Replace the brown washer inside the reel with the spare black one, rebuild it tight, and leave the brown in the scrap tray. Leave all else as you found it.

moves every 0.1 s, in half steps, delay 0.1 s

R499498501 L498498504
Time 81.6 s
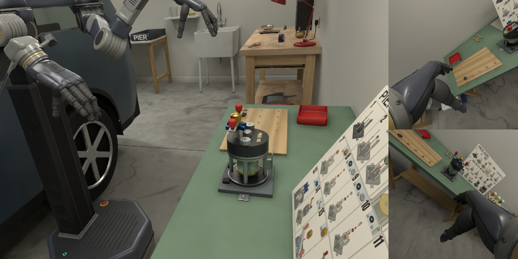C524 R420557415500600500597500477096t515488623i521606624m504606625r487607622l472604602e342561426 L499526503500600500403500524096t515512623i521394624m504394625r487393622l472396602e420529515

R499496501 L498496504
R498486504e500488500 L497488503e500488500
R498476504e501476501 L497476503e500476500
R497466503e501466501 L497464503e500466500
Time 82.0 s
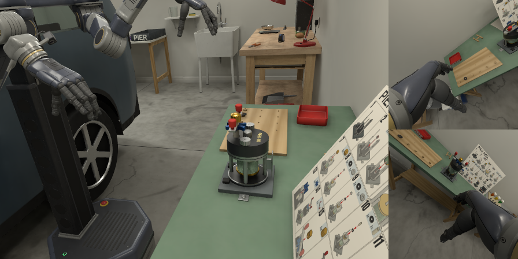C524 R421555415500600500597500477096t515488623i521606624m504606625r487607622l472604602e342560425 L499524503500600500403500524096t515512623i521394624m504394625r487393622l472396602e421528515

R497456503e503460497 L498456504e503458500
R499446501e503452492 L500448503e506450500
R500448503e503452492 L500450503e503452500
R498456504e500456497 L497456503e500458500
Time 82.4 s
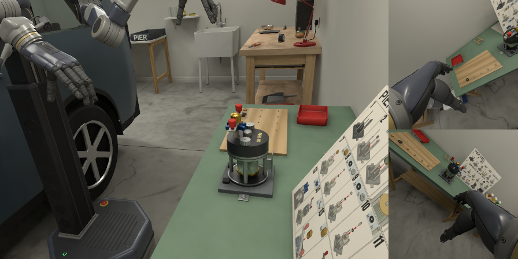C524 R420545415500600500597500477096t515488623i521606624m504606625r487607622l472604602e342551424 L499514503500600500403500523096t515512623i521394624m504394625r487393622l472396602e421519515

R498458504e500460500 L497458503e500460500
R497458503e501460501 L497458503e500460500
R497456503e501458499 L498458504e501458501
R499458501e500460500 L498460504e500460500
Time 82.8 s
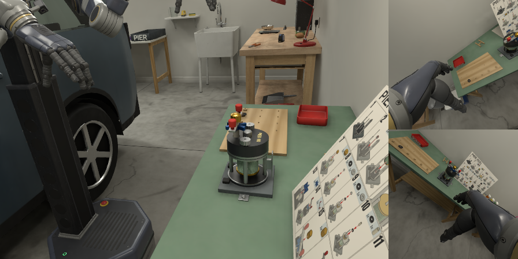C524 R420535415500600500597500477096t515488623i521606624m504606625r487607622l472604602e342540424 L499503503500600500403500524096t515512623i521394624m504394625r487393622l472396602e421507515

R500458503e501460501 L499458501e500460500
R498458504e501458501 L499458501e500458500
R498458504e500458500 L498458504e500458500
R497458503e500460500 L498458504e500460500
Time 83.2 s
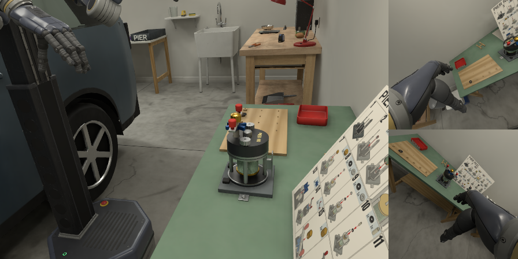C524 R420527415500600500597500477096t515488623i521606624m504606625r487607622l472604602e342533424 L499496503500600500403500524096t515512623i521394624m504394625r487393622l472396602e421500515

R497458503e500460500 L497458503e501460501
R499458501e501460499 L497458503e501460501
R500458503e501460499 L498460504e500460500
R498458504e500460500 L498460504e500460500
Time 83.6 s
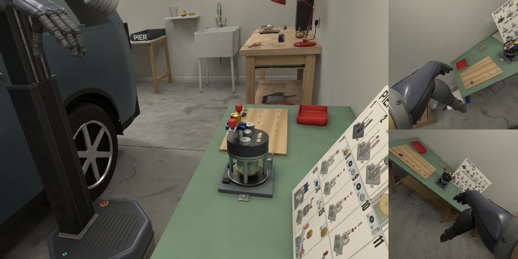C524 R420518415500600500597500477096t515488623i521606624m504606625r487607622l472604602e342524424 L499487503500600500403500524096t515512623i521394624m504394625r487393622l472396602e421491515

R498458504e500460500 L497458503e500460500
R497462503e500462503 L497462503e500462500
R497472503e498470510 L497472503e497468500
R498484504e498482507 L498484504
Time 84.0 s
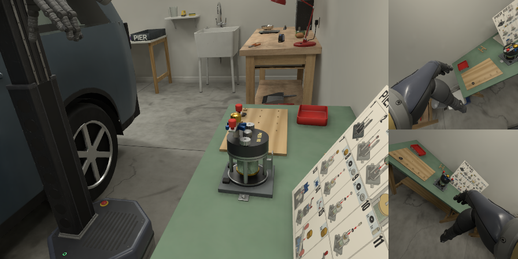C524 R420510415500600500597500477096t515488623i521606624m504606625r487607622l472604602e342515424 L499478503500600500403500523096t515512623i521394624m504394625r487393622l472396602e421482515

hold
R499496501
R499496501
hold
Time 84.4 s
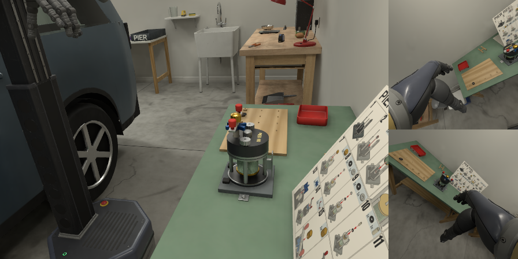C524 R420509415500600500597500477096t515488623i521606624m504606625r487607622l472604602e342513426 L499477503500600500403500524096t515512623i521394624m504394625r487393622l472396602e420480515

hold
B501499500
B504495501
B508489503
B514482504
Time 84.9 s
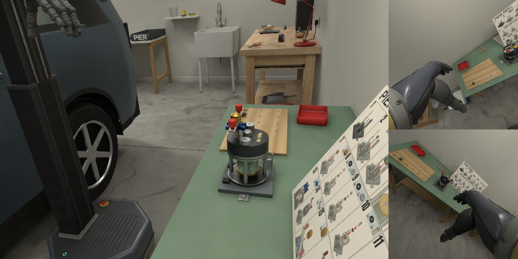C524 R421508415500600500597500477096t515488623i521606624m504606625r487607622l472604602e342513425 L499477503500600500403500523096t515512623i521394624m504394625r487393622l472396602e421480514

B519476505
B523470506
L500500494 B527465508
B532460509
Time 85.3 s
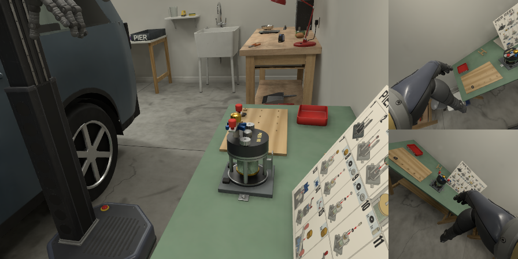C524 R428509405500600500598500478096t515488623i521606624m504606625r487607622l472604602e349513413 L505477494500600500402500522096t515512623i521394624m504394625r487393622l472396602e426480504

B535456510
B537452510
B540450511
B542447512
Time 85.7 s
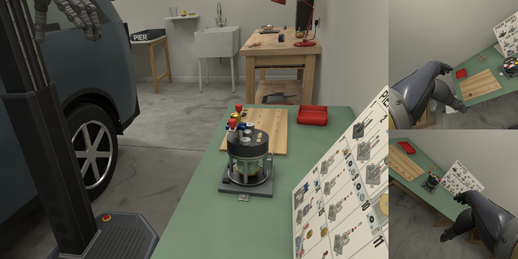C524 R442509385500600500598500481096t515488623i521606624m504606625r487607622l472604602e363513391 L516477476500600500402500519096t515512623i521394624m504394625r487393622l472396602e437480484

B543446512
B543445512
B544445512
B543445512
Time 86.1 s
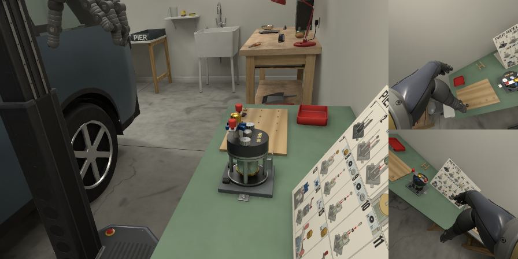C524 R460509360500600500599500485096t515488623i521606624m504606625r487607622l472604602e381513364 L531477454500600500401500516096t515512623i521394624m504394625r487393622l472396602e452480460

B541447512
B539450512
B537453511
B535457509
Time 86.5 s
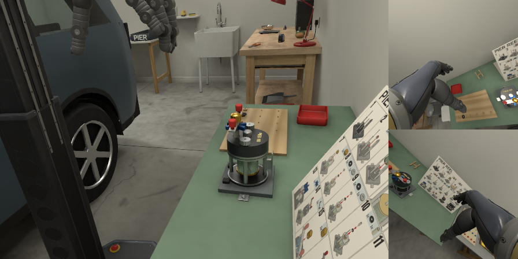C524 R479509337500600500599500488096t515488623i521606624m504606625r487607622l472604602e400513338 L546477434500600501401500512096t515512623i521394624m504394625r487393622l472396602e467480437

B531461508
B527466508
B522471507
B518477505
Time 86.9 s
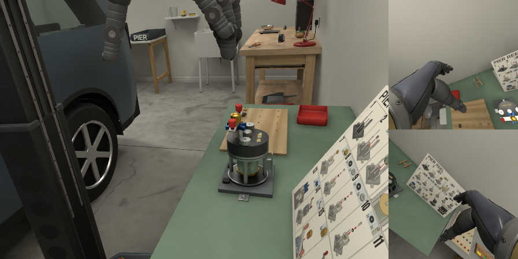C524 R494509321500600500600501491096t515488623i521606624m504606625r487607622l472604602e414513320 L559477419500600501400500509096t515512623i521394624m504394625r487393622l472396602e479480420

B513483503
B508490502
hold
hold
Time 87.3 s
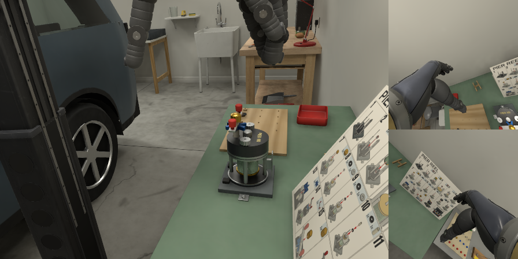C524 R500509313500600500600500492096t515488623i521606624m504606625r487607622l472604602e421513311 L564477412500600501400500508096t515512623i521394624m504394625r487393622l472396602e484480412

hold
hold
hold
hold
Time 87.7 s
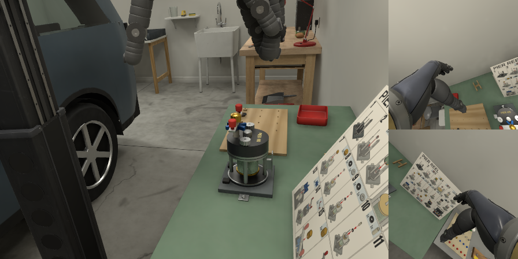C524 R500508315500600500600500492096t515488623i521606624m504606625r487607622l472604602e421513311 L563477414500600500400500508096t515512623i521394624m504394625r487393622l472396602e484480412

hold
Li501500500r500508501l500501501
Li502500500m501500500r500538496l502520507
Li502500500m502500500r502563471l505552498
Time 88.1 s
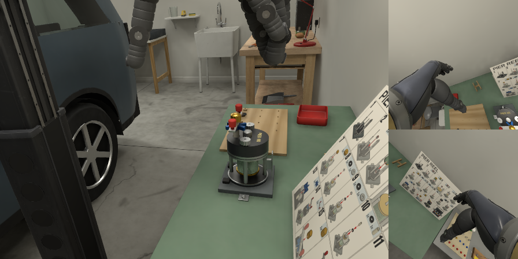C524 R500509313500600500600500492096t515488623i521606624m504606625r487607622l472604602e421513311 L564477412500600500400500508096t515512623i522395624m504394625r488399622l472397603e484480412

Lr502554450l507562471
Lr502526452l505541452
Lr501505473l502513464
Ll500499485
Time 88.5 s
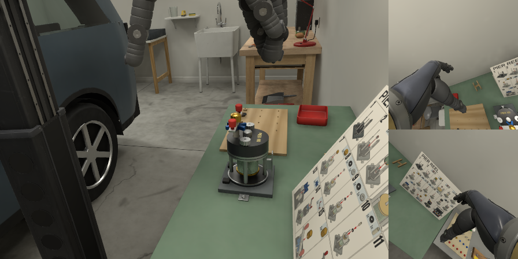C524 R500509314500600500600500492096t515488623i521606624m504606625r487607622l472604602e421513311 L564477413500600500400500508096t515512623i523394624m506394625r490460576l479462578e484480412

Lr500500497l501500498
Lt500492501i501511501m500508500l501500496
Lt500488501i501515501m500512500
Lt500488501i500513500m500512500l500500497
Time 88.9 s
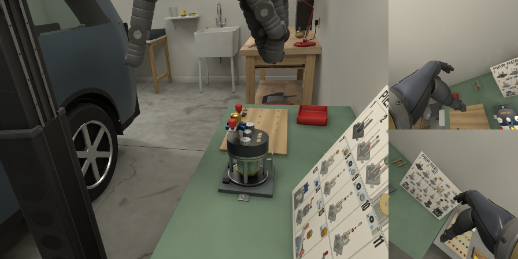C524 R500509314500600500600500492096t515488623i521606624m504606625r487607622l472604602e421513311 L564477413500600500400500508093t515508624i524401626m506398625r490460567l479461561e484480412

R497498503 Lt500488500i500511500m500512500
Lt500487500i500512500m500512500
Lt500487500i500513500m500512500
Lt500488500i500512500m500512500
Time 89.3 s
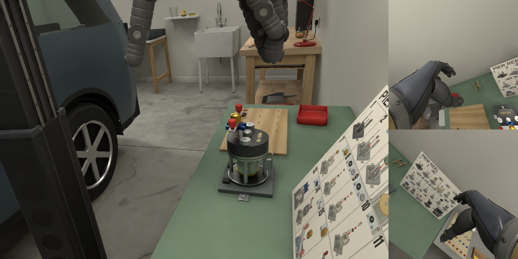C524 R500509314500600500600500492096t515488623i521606624m504606625r487607622l472604602e421513311 L564477413500600500400500508061t515492624i524418625m506414625r490460566l479461560e484480412

Lt500489500i500512500m500512500
Lt500490500i500505500m500512500
L495498507t500492500i500505500m500505500
L494498508t500497500i500502500m500504500
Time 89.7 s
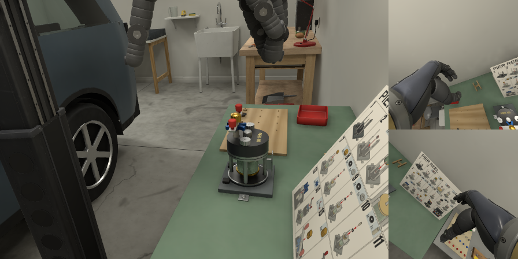C524 R500509314500600500600500492096t515488623i521606624m504606625r487607622l472604602e421513311 L564477413500600500400500508034t515479624i524430625m506429625r490460566l479461560e484480412

Lt500501500i500501500m500501500
Lt501492498i499505499m500506498r500500498l500500499
Lt500499500i500501500m500501500r501500500l501500500
Lt500491498i500504499m500504499r500500499l501500499
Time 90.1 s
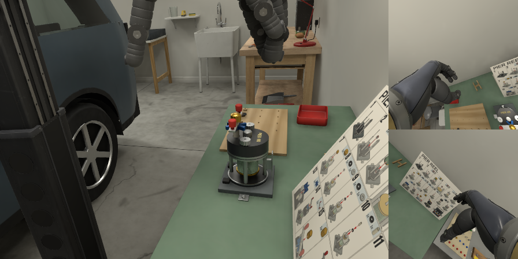C524 R500509314500600500600500492096t515488623i521606624m504606625r487607622l472604602e421513311 L563477413500600500400500508024t516473624i523434625m506433624r490460565l479461559e484480412

Lt499502501i500498501m501498501r500500501l501500500
L499496501501502499500i500498500
L503492500503508494500t500504501m500498501l500500501e507506507
L509488498503514492500e515512516
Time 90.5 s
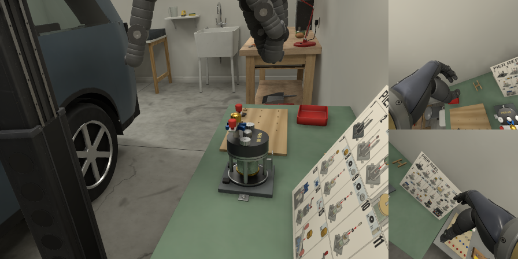C524 R500509314500600500600500492096t515488623i521606624m504606625r487607622l472604602e421513311 L564477413501600501400500509027t515474624i523432625m507432625r490460566l479461559e484480412

L510486496506518489500e519514521
L512484492511524488500e521512524
L511484488512532486500e524516530
L511488485515536484500e528522537
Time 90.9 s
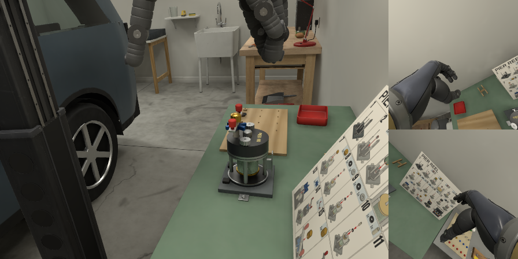C524 R500509314500600500600500492096t515488623i521606624m504606625r487607622l472604602e421513311 L567474411510599507404508525028t515475624i524432625m506432626r490460566l479461560e488483416

L509492481518540484500e529524541
L507500478522546486500e532522547
L503512473526552487500e530524554
L499526472527556489500e528526558
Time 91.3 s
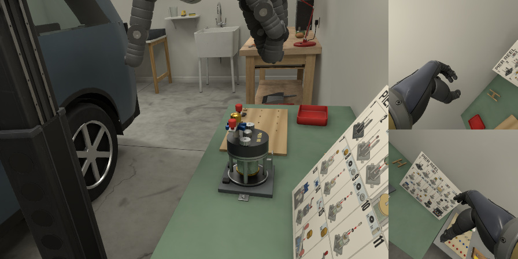C524 R500509314500600500600500492096t515488623i521606624m504606625r487607622l472604602e421513311 L570473407525595517418511557028t515475624i524432625m506432626r490460566l479461560e494488425

L493540471527558491500e527528562
L486556472529560496500e524528565
L477572475530562500500e521526568
L468586480529564506500e515526570
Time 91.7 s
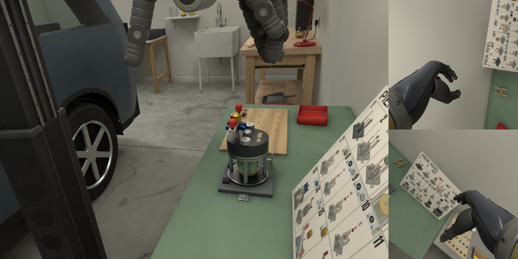C524 R500509314500600500600500492096t515488623i521606624m504606625r487607622l472604602e421513311 L569483400539589524451498587028t515475624i524432625m506432626r490460566l479461560e500494438

L460598485526564511500e512524570
L451608493523564517500e506524570
L442612501519562521500e502524568
L434612508514558525500e500522565
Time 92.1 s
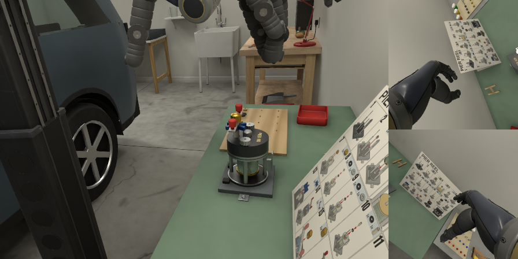C524 R500509314500600500600500492096t515488623i521606624m504606625r487607622l472604602e421513311 L560505397542588522498477597028t515475624i524432625m506432626r490460566l479461560e502500454

L430610515509554527500e497520562
L425602519506550530500e493518558
L422592522501544531500e490516552
L422582522498538531500e488514546
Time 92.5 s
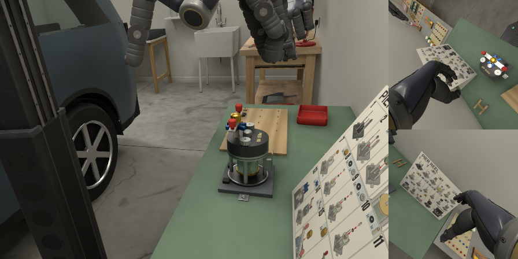C524 R500509314500600500600500492096t515488623i521606624m504606625r487607622l472604602e421513311 L544529399530594514541474588028t515475624i524432625m506432626r490460566l479461560e501504467

L425570522494534529500e488512540
L431558522493528528500e488510535
L438546521493522525500e490508531
L445536517493518522500e492506524
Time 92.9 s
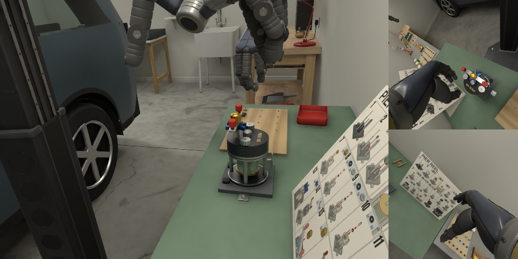C524 R500509314500600500600500492096t515488623i521606624m504606625r487607622l472604602e421513311 L528543403512599505565488576028t515475624i524432625m506432626r490460566l479461560e499508477

L458526514494514517500e494506517
L468518510495508513500e497504511
L480510507497504508500e498502507
L490504504
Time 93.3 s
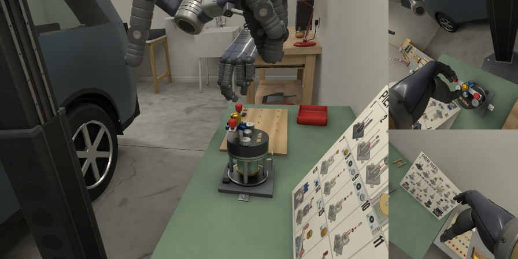C524 R500509314500600500600500492096t515488623i521606624m504606625r487607622l472604602e421513311 L519549405501600500572499570028t515475624i524432625m506432626r490460566l479461560e497509481

hold
hold
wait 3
L500498503
hold
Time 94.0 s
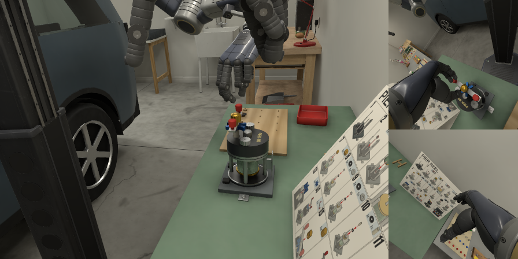C524 R500509314500600500600500492096t515488623i521606624m504606625r487607622l472604602e421513311 L519549405500600500572500569028t515475624i524432625m506432626r490460566l479461560e497509482

hold
L497502506
L497506508
L495512507
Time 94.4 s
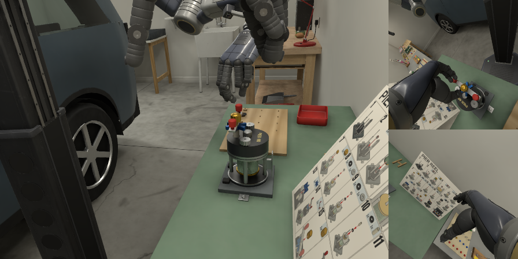C524 R500509314500600500600500492096t515488623i521606624m504606625r487607622l472604602e421513311 L519550406500600500572500569028t515475624i524432625m506432626r490460566l479461560e496509482

L497518503
L499520501
L499522501
L497522503
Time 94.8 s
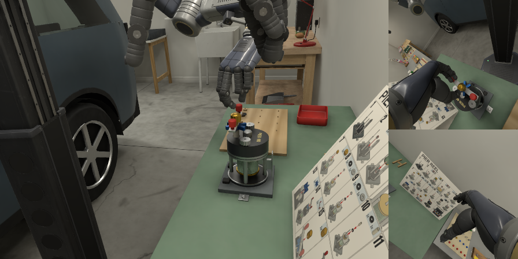C524 R500509314500600500600500492096t515488623i521606624m504606625r487607622l472604602e421513311 L519554406500600500572500569028t515475624i524432625m506432626r490460566l479461560e495511482

L497520503
L497520503
L497522503
L498522504
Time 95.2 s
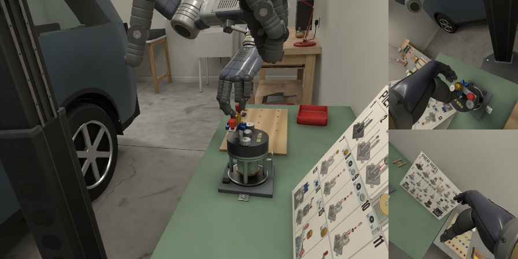C524 R500509314500600500600500492096t515488623i521606624m504606625r487607622l472604602e421513311 L519559406500600500572500569028t515475624i524432625m506432626r490460566l479461560e494512482

L499520501
L499518501
L497514503
L499508501
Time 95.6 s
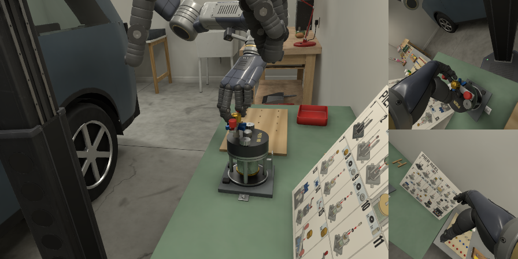C524 R500509314500600500600500492096t515488623i521606624m504606625r487607622l472604602e421513311 L519563406500600500572500569028t515475624i524432625m506432625r490460566l479461560e493513481

hold
Lm500498501
hold
Lt500495500i500503500m500502501
L498498504i500509500m500503501
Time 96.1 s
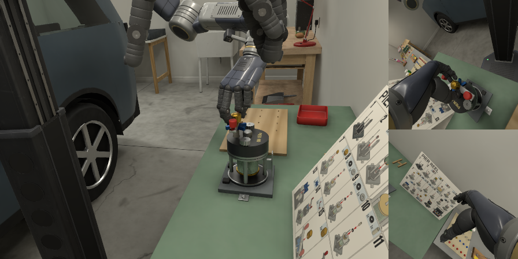C524 R500509314500600500600500492096t515488623i521606624m504606625r487607622l472604602e421513311 L519563406500600499572501569026t515474624i524432625m506433624r490460566l479461560e493514481

L497492506t500495500i500504500
Lt500501500i500504500m500504500
Li500499500m500505500
Lt501491498i499504499m500503499r500500499l500500499
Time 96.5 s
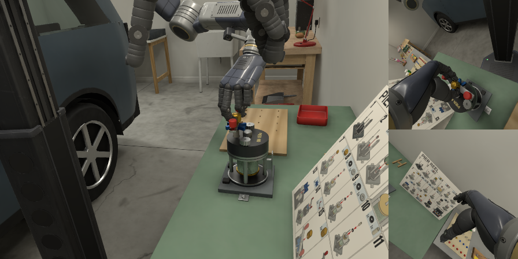C524 R500509314500600500600500492096t515488623i521606624m504606625r487607622l472604602e421513311 L519562406500600500572500569020t515472625i524437625m506436625r490460566l479461560e493514481

Lt503472490i498513495m500511494r500500497l500500498
Lt505459481i497520492m499518490l501500497
L499498501500494500500t504467485i498516494m499516492r500500497
L499496501500456500500t504464482i497517493m499518491r500500497l501499497e470520527
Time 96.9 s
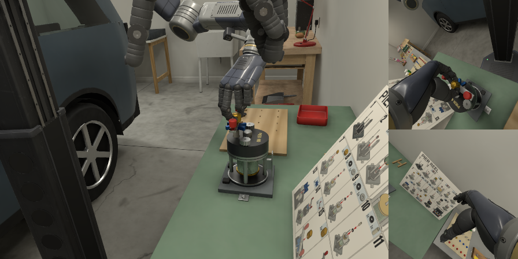C524 R500509314500600500600500492096t515488623i521606624m504606625r487607622l472604602e421513311 L519563406500600500572500570015t515468624i524439625m506438625r490460564l479461558e493514481

L497498503500414500500t504467484m500516492r500500497
L496498501500394500500t503469486i496516494r500500497l500500498
L496498501500392500500t503472489i497514495m500514494r500500497l500500498
L497498500500392500500t504472488l500500498
